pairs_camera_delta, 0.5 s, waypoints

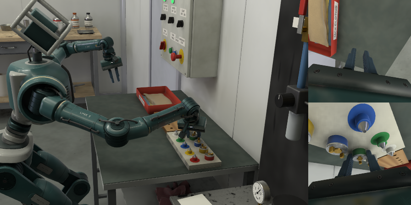R 170 142 1487, 16 59 79, -95 -11 28, 36. L -213 -126 1912, 19 90 39, -95 27 -16, 20. Base. Camera 679, 1 -94 -34

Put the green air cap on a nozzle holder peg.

R: position x=+0 y=+0 z=+0 rotation rx=-0.2 ry=+0.1 rz=+0.1 grip=+15 | L: position x=+0 y=+0 z=+0 rotation rx=-0.3 ry=+0.2 rz=-0.4 | base forward=+0 left=+0 turn_left=+0.0
